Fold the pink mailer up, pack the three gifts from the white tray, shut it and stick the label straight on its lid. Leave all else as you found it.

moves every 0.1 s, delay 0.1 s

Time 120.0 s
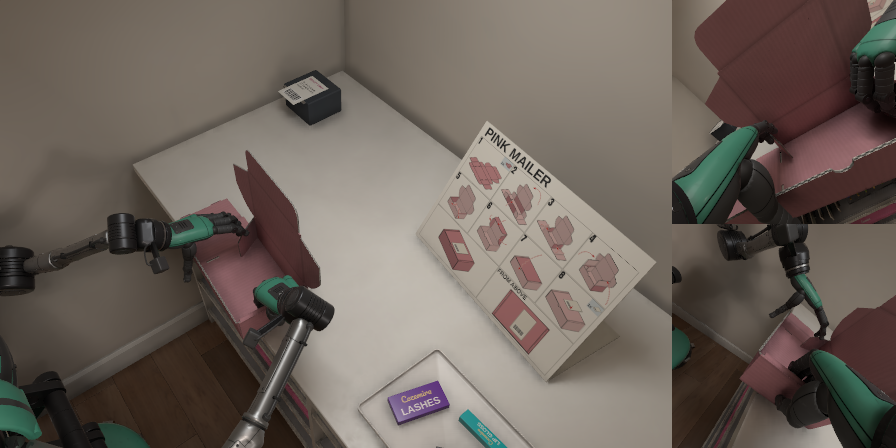C549 R460749407491599512442485580004t514539622i521559624m504559624r488560621l473559609e444716311 L430745442528596509424528441095t515530612i521376612m503389618r487376610l471380589e321745434

Rt499504499i499496499l501499500 L498462496m501489496
Rt499503499l500499500 L499464492500501500500t500496503i500504503m501492499r500503503l501503503
R500500500t500504499m500499500 L500474488501501499500t500498501i500500501
L502486484502502499500t500502499i500499500m500498500r500504503
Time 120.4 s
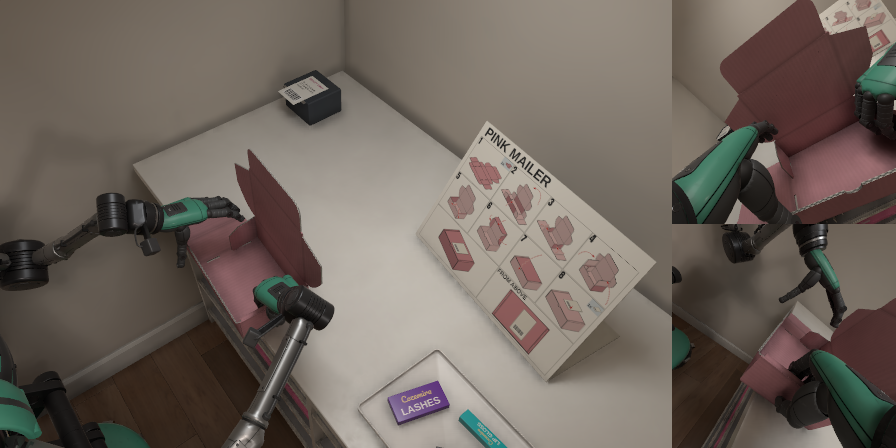C549 R460749407491599512442485580006t513538623i520559625m504559623r487560621l473558609e444716311 L430730440528596509424527442095t515528614i521379614m504380616r487377612l471381591e328742436

Rt500504499i500496499 L503496480502502499500t500498501i500503503m500504503r500505503l500504504
Ri500497499 L503501478502503498500t500495504i500506504m500505504r500506504l500505504
Rl500499500 L503504477502503498500t500490506r500506504l500505504
Rl499499500 L503504478502503498500t500490505i500507504m500506503r500505503l500505504
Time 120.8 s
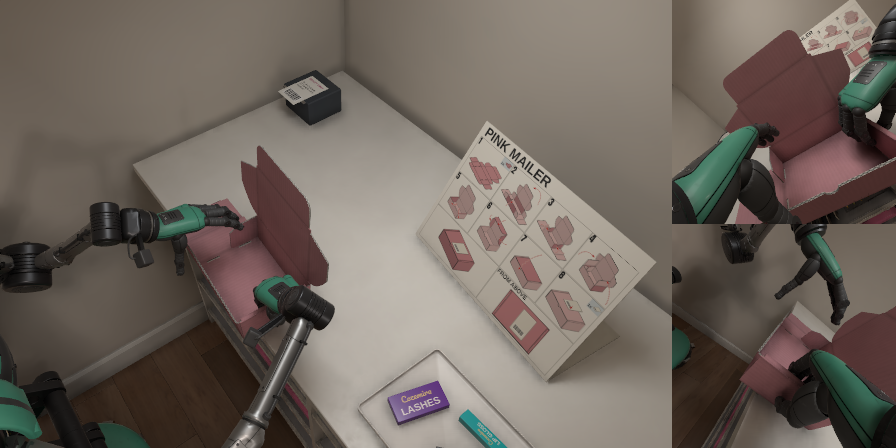C549 R460749408491599512442485580006t513538623i520559625m504559624r487560621l473558609e444716311 L431729432530595511422531445095t515525616i521382617m504383620r488383616l472387596e331743434

Rt501504499 L504503478502502498500t500492504i500505503m500506503r500506503l500505504e502501496
Rl499498499 L504503477502502498500t500494504i500508505m500506503r500506503l500505504
L503503477502503498500t500494503i500509505m500505503r500505503l500504503
L503504477502503499500t500493503i500507504m500507503r500507502l500506504
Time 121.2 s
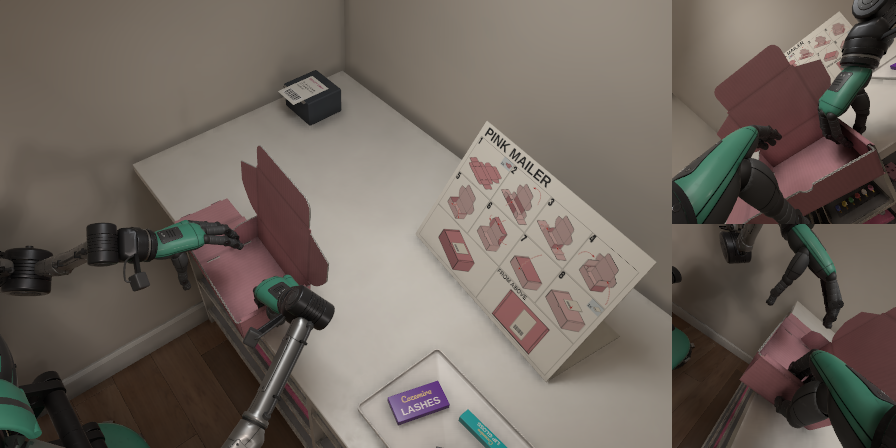C549 R460749408491599512442485580006t514537623i520559625m504559624r487560621l472558609e444716311 L432730423533593513422535449095t515516621i521389622m504390623r488390620l472392600e332744432

L503503478502503499500t500493502i500505502m500505501r500504501
L504503478502502498500t500492502i500507502m500507501r500507501l500504503
L504503478501503498500t500498500i500508501m500505500r500506500l500503502e503501496
Rl500499500 L503504478502503498500t500495500i500507500m500506500l501506503e504498500
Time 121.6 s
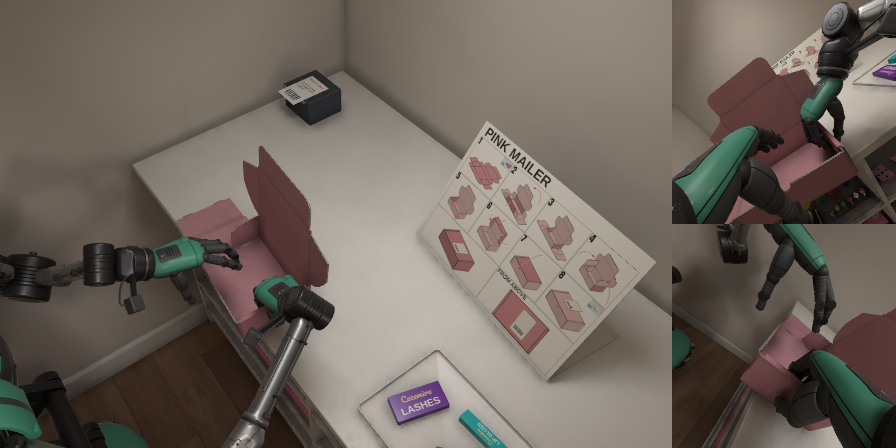C549 R460749408491599512442485580006t514537623i520559625m504559624r487560621l472557609e444716311 L434731414536592514421538453093t515506624i521398625m504397625r488397622l472398604e333745429

L503504478502503498500t500495500i500504500m500505500r500505500e504499500
L503503478502502498500t500494500i500505500m500508500r500506500e505500496
L504503478502502498500t500495500i500506500m500505500r500506500l500504502
L504503478502503498500t500495500i500505500m500508500r500508500l500504502
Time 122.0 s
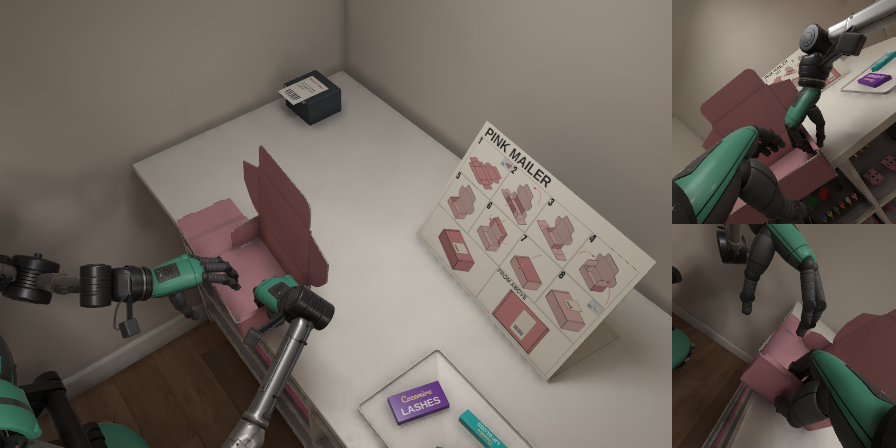C549 R460749408491599512442485580006t514537623i520559625m504559624r487560621l472557609e444716311 L435732405539591516420542457080t515501624i521406625m504405625r488405621l473404606e335745428

L504504478502503498500t500495500i500505500l500504502
L505504481t500495500i500505500m500505500r500506500l500504502
L508507488501502499500t500495500i500505500m500505500r500505500l500504501
L511510495t500495500i500505500m500505500r500504500l500505501
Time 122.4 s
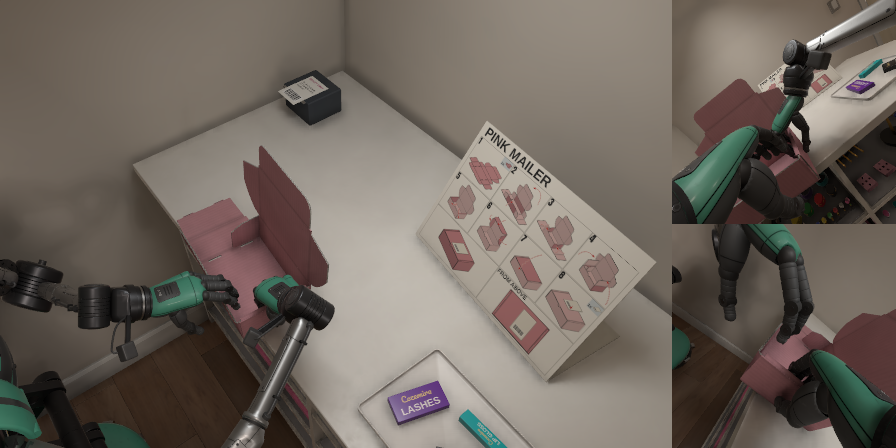C549 R460749408491599512442485580006t514537623i520559625m504559624r487560621l472557609e444716311 L437734397542589517420545460067t515495624i521413625m505412625r488412621l473409609e337745425

L512512503t500497500i500501500m500501500
L511513505t500499500i500501500m499500500l500501500
L507514505t500499500i500501500m499501500l500501500
L503514502t500494500i500504500m500503500
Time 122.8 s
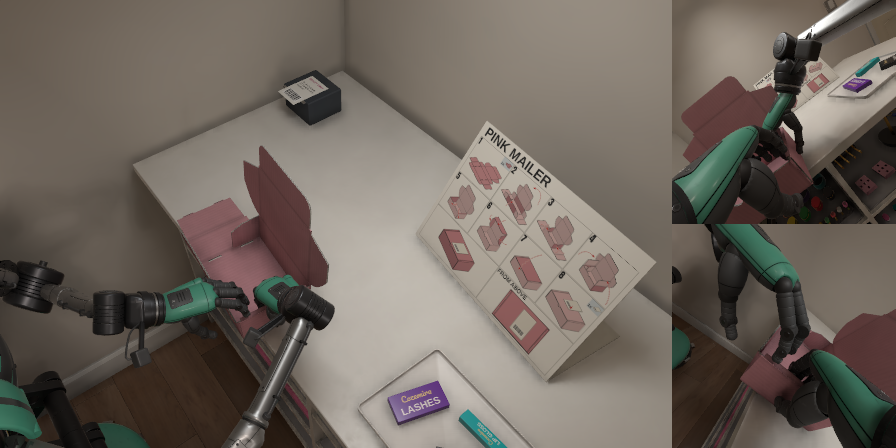C549 R460749408491599512442485580006t514537623i520559625m504559624r487560621l472557609e444716311 L442739397543589517420546461061t515492624i521415625m504415625r488415621l473413609e337745424

L500517502t500490500i500507500m500504500
L501521502t500499500i500502500m500501500
Rt502504499i500498500 L502524502t500503500i500504501m500499500e495501503
L502524503i501506501
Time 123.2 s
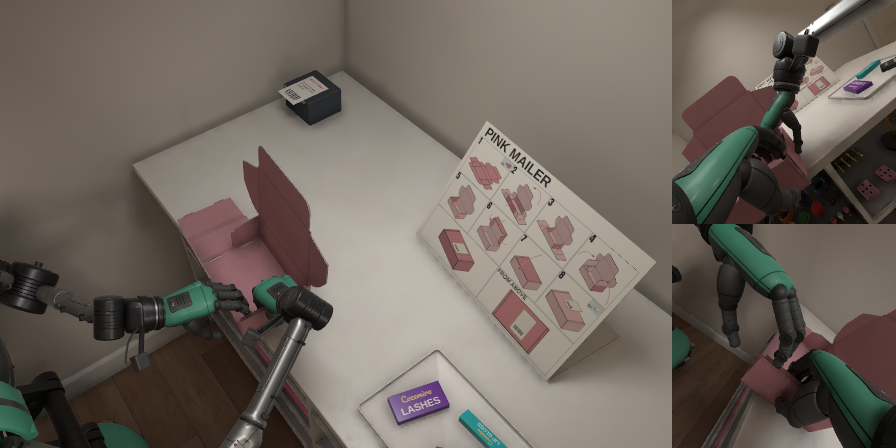C549 R460748407491599512442485580007t513537623i520559625m504559624r487560621l471557609e444716311 L442740397546587517422549462057t515486624i520410624m504418625r488415621l473414609e335746424

Rt503505499l501499500 L503520504
Ri501497499m500499500 L503513504i501513502
L503504504i500517502
Rt502506498l500499500 L502495502
